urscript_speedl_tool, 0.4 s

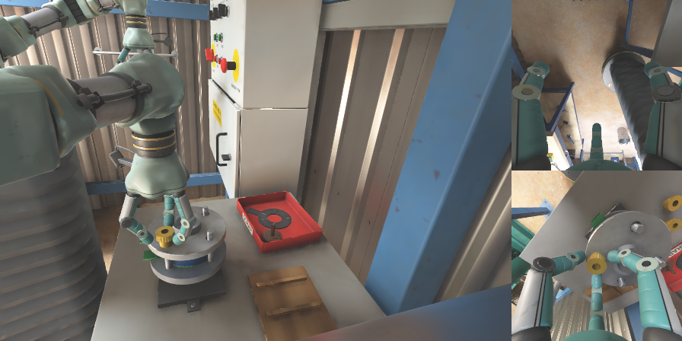R -142 305 375, 0 100 0, 83 0 56, 39, tips 0 -28 146, 24 14 146, -23 14 147. L -372 133 953, 0 100 0, 71 0 -71, 142, tips 0 82 147, 71 -41 147, -71 -41 147. Base. Camera 462, 2 43 90, 100 -5 0

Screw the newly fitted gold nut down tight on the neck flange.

speedl(in_tool([0.000, 0.000, -0.001, 0.00, 0.00, 0.10]), a=5) # right
rq_move(202) # right
set_thumb([0.000, 0.009, -0.001]) # right
set_index([-0.010, -0.005, 0.000]) # right
set_middle([0.012, -0.008, -0.003]) # right
speedl(in_tool([0.000, 0.000, 0.000, 0.00, 0.00, 0.00]), a=5) # left
rq_move(0) # left
set_thumb([0.000, 0.000, 0.000]) # left
set_index([0.000, 0.000, 0.000]) # left
set_middle([0.000, 0.000, 0.000]) # left
set_base([0.000, 0.000, 0.000])
